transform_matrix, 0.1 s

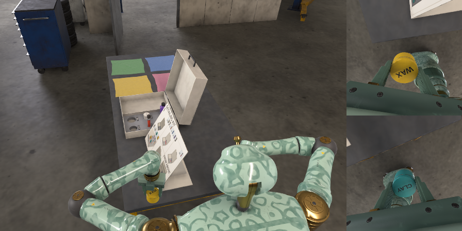R 382 -192 171, -1 0 -100, -9 -100 0, 48. L 400 217 175, 1 0 -100, -33 -94 0, 57. Base. Camera -303 288 1160, 77 -17 -61, -21 -98 1
right matrix: 0.996 -0.089 -0.008 0.382 -0.089 -0.996 0.001 -0.192 -0.008 0.000 -1.000 0.171; gripper: 0.048
left matrix: 0.944 -0.330 0.010 0.400 -0.330 -0.944 -0.002 0.217 0.010 -0.001 -1.000 0.175; gripper: 0.057
base: 0.000 0.000 0.000

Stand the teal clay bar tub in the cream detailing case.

right matrix: 0.996 -0.089 -0.010 0.383 -0.089 -0.996 0.001 -0.192 -0.010 0.000 -1.000 0.171; gripper: 0.043
left matrix: 0.944 -0.330 0.009 0.401 -0.330 -0.944 -0.002 0.217 0.009 -0.001 -1.000 0.175; gripper: 0.051
base: 0.001 0.054 -0.039
